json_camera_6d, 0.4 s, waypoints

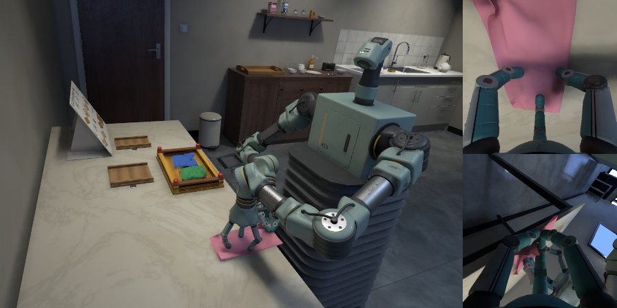R 132 256 1075, -1 89 -46, 11 -46 -88, 0, tips 0 -8 149, 6 5 148, -6 5 149. L 28 283 998, -10 90 43, 80 33 -51, 60, tips 0 38 146, 33 -19 147, -33 -19 147. Base. Camera 693, 9 -90 -43
{"right": {"position": [0.132, 0.256, 1.075], "rotation": [0.994, 0.055, 0.094, 0.109, -0.461, -0.880], "gripper": 0.000, "thumb": [0.000, -0.008, 0.149], "index": [0.006, 0.005, 0.148], "middle": [-0.006, 0.005, 0.149]}, "left": {"position": [0.028, 0.283, 0.998], "rotation": [0.594, -0.294, 0.749, 0.799, 0.327, -0.505], "gripper": 0.060, "thumb": [0.000, 0.038, 0.146], "index": [0.033, -0.019, 0.147], "middle": [-0.033, -0.019, 0.147]}, "base": [0.000, 0.000, 0.000]}

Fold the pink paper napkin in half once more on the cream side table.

{"right": {"position": [0.124, 0.236, 1.061], "rotation": [0.990, -0.140, -0.007, -0.063, -0.399, -0.915], "gripper": 0.000, "thumb": [0.000, 0.003, 0.144], "index": [-0.003, -0.002, 0.142], "middle": [0.006, -0.003, 0.142]}, "left": {"position": [0.028, 0.284, 0.999], "rotation": [0.594, -0.295, 0.749, 0.799, 0.324, -0.507], "gripper": 0.060, "thumb": [0.000, 0.038, 0.146], "index": [0.033, -0.019, 0.147], "middle": [-0.033, -0.019, 0.147]}, "base": [0.000, 0.000, 0.000]}
